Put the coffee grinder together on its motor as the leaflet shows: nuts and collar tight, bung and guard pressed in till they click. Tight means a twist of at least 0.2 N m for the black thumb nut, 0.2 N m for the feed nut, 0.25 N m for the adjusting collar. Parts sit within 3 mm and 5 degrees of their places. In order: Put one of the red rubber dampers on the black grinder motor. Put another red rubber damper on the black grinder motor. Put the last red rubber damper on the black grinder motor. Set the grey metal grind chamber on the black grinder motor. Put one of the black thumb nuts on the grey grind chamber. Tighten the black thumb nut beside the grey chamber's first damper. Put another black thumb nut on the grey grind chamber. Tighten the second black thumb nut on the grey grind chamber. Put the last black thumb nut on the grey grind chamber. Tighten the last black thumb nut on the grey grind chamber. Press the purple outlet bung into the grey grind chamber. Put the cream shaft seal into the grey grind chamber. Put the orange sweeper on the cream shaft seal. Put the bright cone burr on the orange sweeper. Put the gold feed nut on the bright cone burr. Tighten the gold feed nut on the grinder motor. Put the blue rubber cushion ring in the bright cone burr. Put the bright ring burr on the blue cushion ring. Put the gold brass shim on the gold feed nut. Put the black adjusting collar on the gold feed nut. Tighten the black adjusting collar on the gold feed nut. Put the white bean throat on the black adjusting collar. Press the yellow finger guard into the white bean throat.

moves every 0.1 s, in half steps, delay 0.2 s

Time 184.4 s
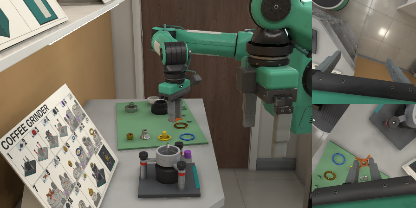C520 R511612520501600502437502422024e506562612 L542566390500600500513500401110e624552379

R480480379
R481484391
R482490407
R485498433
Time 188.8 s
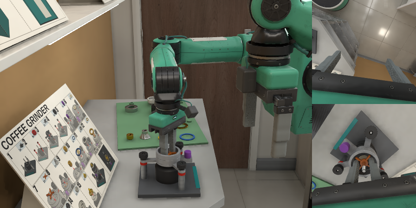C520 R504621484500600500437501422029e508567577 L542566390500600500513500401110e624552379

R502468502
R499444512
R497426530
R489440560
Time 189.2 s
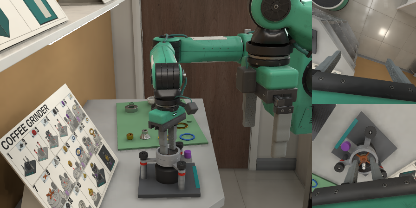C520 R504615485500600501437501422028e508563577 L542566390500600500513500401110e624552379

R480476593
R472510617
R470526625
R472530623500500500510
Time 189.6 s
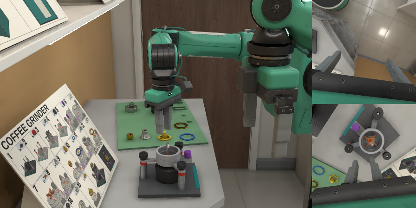C520 R500609501500600501437500422028e506561594 L542566390500600500513500401110e624552379

R472532621
R472530621
R472530621
R472530619500500500500
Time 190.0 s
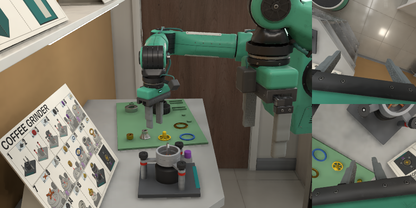C520 R494616527500600500437500422038e507565618 L542566390500600500513500401110e625552379

R472532617
R477538603
R482542583
R489540554
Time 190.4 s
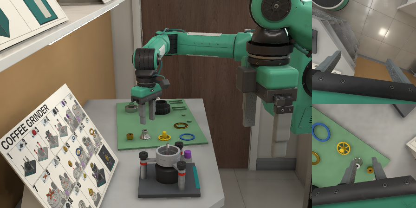C520 R488623550500600500437500422038e513570639 L542566390500600500513500401110e625552379

R495534528
R497522512
R502510504
R502502502
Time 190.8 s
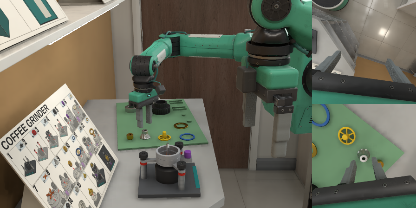C520 R487630557500600500437500422038e515574645 L542566390500600500513500401110e625552379

hold
hold
R502506502500498500500
R502516502
R502520502
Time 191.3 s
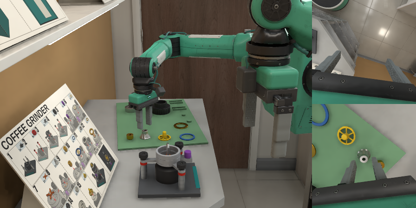C520 R487631557500600500437500422038e515574645 L542566390500600500513500401110e625552379

R502520502
R502516502
R502512502
hold
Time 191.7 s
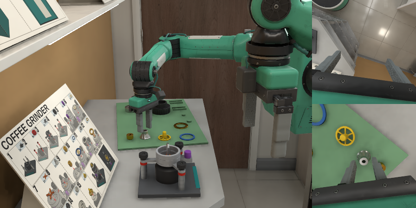C520 R487635557500600500438500422038e515576645 L542566390500600500513500401110e625552379

hold
hold
R502498502500500500476
hold
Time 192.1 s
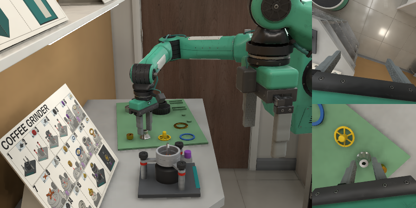C520 R487636557500600500438500422038e515577645 L542566390500600500513500401110e625552379

hold
hold
R502486502
R502464500500500500491
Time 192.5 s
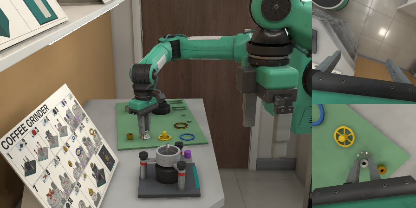C520 R487636557500600500438501422021e515576645 L542566390500600500513500401110e625552379

R507438482
R514416455
R522414423e471452431
R527430397
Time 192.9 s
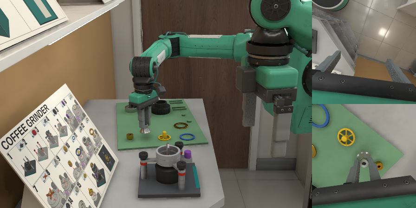C520 R488625553500600500438501422021e514571641 L542566390500600500513500401110e625552379

R532446379
R534456373
R534460375
R534460373
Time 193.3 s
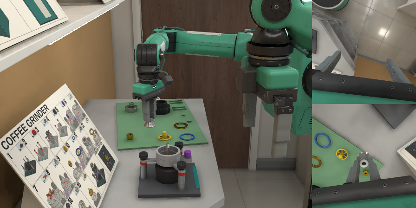C520 R493613529501600501438501422021e507564620 L542566390500600500513500401110e624552379

R534460373
R534462375
R531468385
R529476399
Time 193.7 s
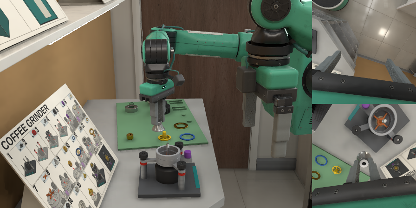C520 R500606502501600501438501422021e506559594 L542566390500600500513500401110e624552379

R521492427
R514508457
R507514480
hold
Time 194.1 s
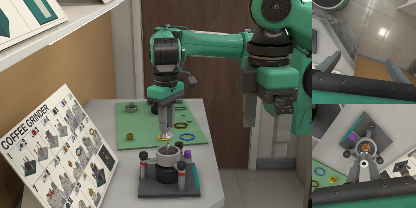C520 R504604485500600501438501422021e509558577 L542566390500600500513500401110e624552379

hold
hold
hold
R500500504
R500502504
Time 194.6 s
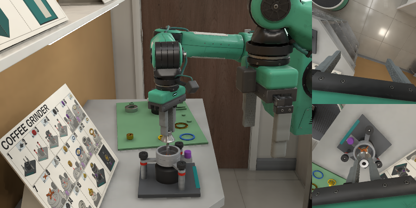C520 R505605484500600501438501422021e509558576 L542566390500600500513500401110e624552379

R502506502
R502508502
R502508502
R502508502
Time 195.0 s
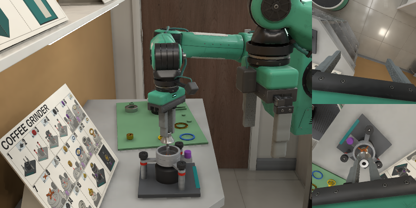C520 R504607484500600501438501422021e509559576 L542566390500600500513500401110e624552379

R502508502
R502508502
R502508504
R502510504
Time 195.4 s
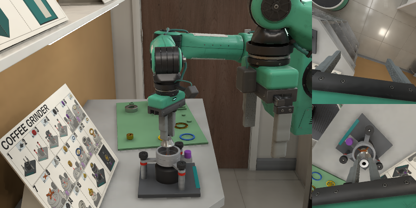C520 R504609484500600501438501422021e509560577 L542566390500600500513500401110e624552379

R502510502
R502510502500502500500
R502508502
R502508504
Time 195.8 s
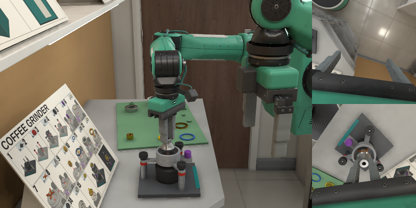C520 R504611484500600501437501422021e509562577 L542566390500600500513500401110e624552379

R502508504
R502510504
R502510502
R502508502
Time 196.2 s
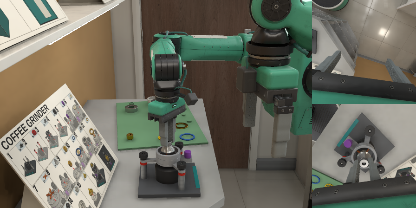C520 R504614484501600500437501422021e508563577 L542566390500600500513500401110e624552379

R502508502
R502508502
R502510502
R502510504
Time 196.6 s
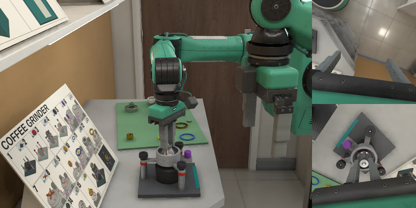C520 R504616484500600501437501422021e508564577 L542566390500600500513500401110e624552379

R502506504
hold
hold
R502500502500500500515
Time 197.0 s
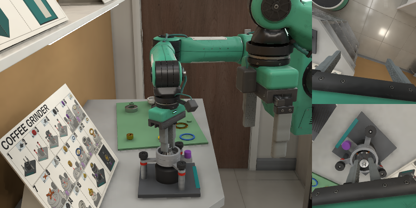C520 R504617484500600500437501422021e508565577 L542566390500600500513500401110e624552379

R502500502500500500507
hold
hold
R502488502
R502470502
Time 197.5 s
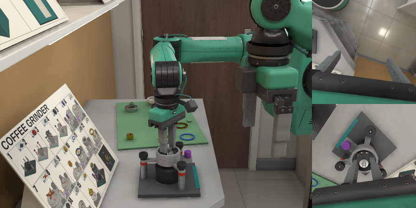C520 R504618484501600501437501422028e508565577 L542566390500600500513500401110e624552379

R495454520500494500500
R484448547500486500500
R468464579498478500500
R457496600500474500500
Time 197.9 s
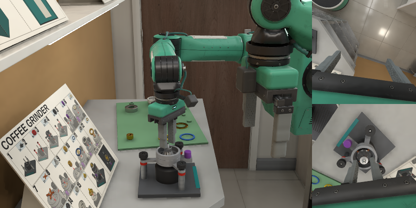C520 R504612487501600501439501420028e508561581 L542566390500600500513500401110e624552379

R451520610500468500500
R451530612500464500500
R453532612500462500513
R455532610502462500500
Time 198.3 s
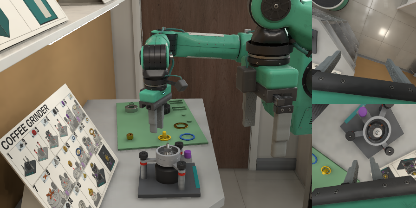C520 R494611507500600500457500410028e505564602 L542566390500600500513500401110e624552379

R453534612502460500500
R451532612502460500500
R453532612500460500500
R455534606500462500500
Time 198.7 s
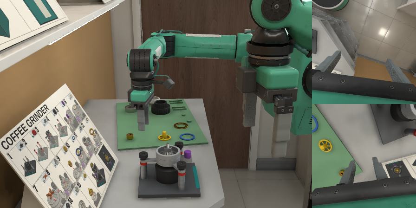C520 R484619529500600500484500401041e507569622 L542566390500600500513500401110e624552379

R460538594500464502500
R471544573502466502500
R482542547502470500500
R491536524500474500500
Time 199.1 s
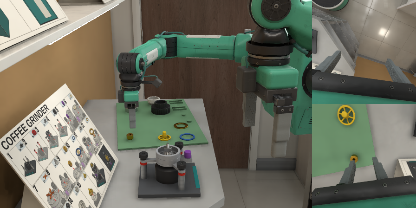C520 R475627550500600500511500401041e512573636 L542566390500600500513500401110e624552379

R498524510500482500500
hold
hold
hold
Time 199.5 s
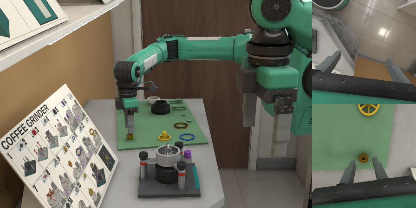C520 R473633554500600500527500404041e512576638 L542566390500600500513500401110e624552379

hold
R500506504
R502516504
R502522504
R502522502
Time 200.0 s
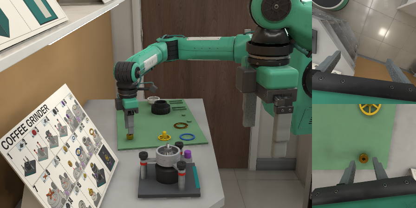C520 R473634555500600500527500404041e512577638 L542566390500600500513500401110e624552379

R502518502
R502512502
hold
R502500502
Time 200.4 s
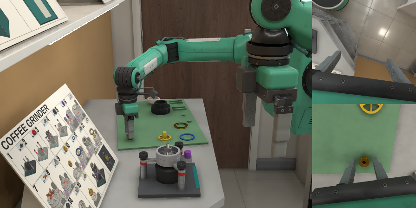C520 R473639555500600500527500404041e512578638 L542566390500600500513500401110e624552379

hold
hold
R502498502500500500477
hold
hold
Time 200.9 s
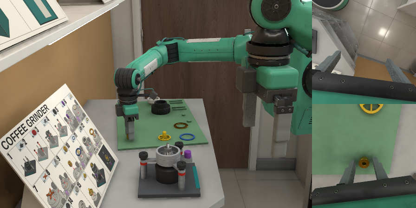C520 R473639555500600500527500404041e512579638 L542566390500600500513500401110e624552379

hold
R502488502500496500500
R502470500500490500493
R507446488500482500504
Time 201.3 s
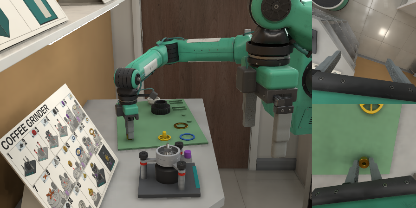C520 R473639555501600501528500404024e512578638 L542566390500600500513500401110e624552379

R517422469500476500500
R529418443500472500500
R540430418500470500500e479462437 Le498498500
R547448404500468500500
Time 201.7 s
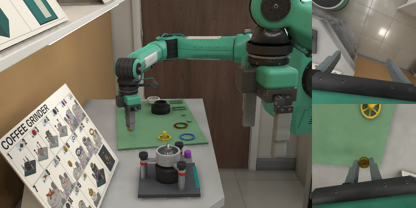C520 R476625548500600500543500410024e511572634 L542566390500600500513500401110e624552379

R551456394500466500500
R551464392500466500500
R551464392500464500500
R551464394498464500500
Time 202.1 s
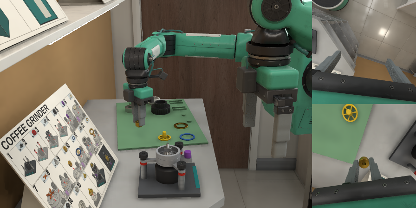C520 R485616526500600501563501422024e506566616 L542566390500600500513500401110e624552379

R551464394498466500500
R551466394500466500500
R549468396500468500500
R544474406498470500500
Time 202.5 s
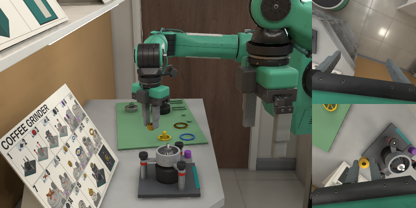C520 R496609504501600501580500441024e506562595 L542566390500600500513500401110e624552379

R540484422498472500500
R529496443498474500500
R518508467498478502500
R509510486500484502500
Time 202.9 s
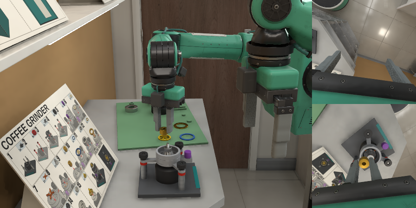C520 R503606486501600501591500459024e508560578 L542566390500600500513500401110e624552379

R506506496500492500500
hold
hold
hold
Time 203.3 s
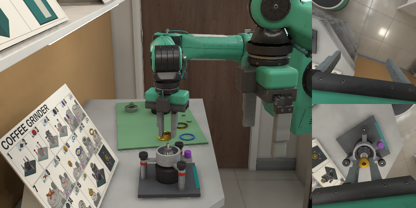C520 R504607484500600501594500465024e509561576 L542566390500600500513500401110e624552379

R502500504
R502502504
R502506504
R502508502
R502508502
R502508502
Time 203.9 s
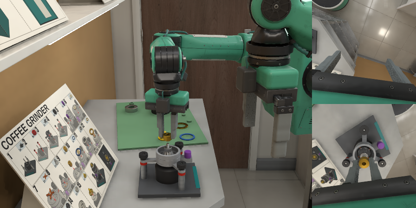C520 R504608484500600501594500465024e509562576 L542566390500600500513500401110e624552379

R502508502
R502508502
R502506502
R504508502
